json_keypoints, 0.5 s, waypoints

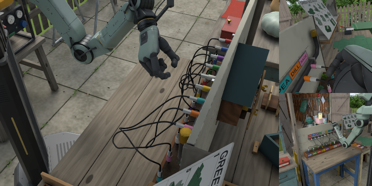R 486 -481 374, 52 -48 -71, -69 -72 -2, 21, tips 22 28 128, 23 84 130, 8 53 89, -14 48 80. Base. Camera 163 -1175 980, 21 70 -68, 96 -29 0
{"arm": {"points": [424.0, -424.1, 459.9, 500.0, -466.5, 374.8, 471.7, -496.0, 373.9], "thumb": [22.3, 28.2, 128.4], "index": [22.5, 83.9, 130.3], "middle": [7.7, 52.6, 89.2], "ring": [-13.6, 48.5, 79.9]}, "base": [0.0, 0.0, 0.000]}

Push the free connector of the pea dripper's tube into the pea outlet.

{"arm": {"points": [390.8, -396.5, 474.7, 475.8, -444.7, 402.1, 448.8, -475.6, 402.6], "thumb": [22.2, 27.3, 128.5], "index": [22.4, 83.8, 130.3], "middle": [7.7, 52.0, 88.6], "ring": [-13.6, 48.5, 79.7]}, "base": [0.1, 0.0, 0.000]}
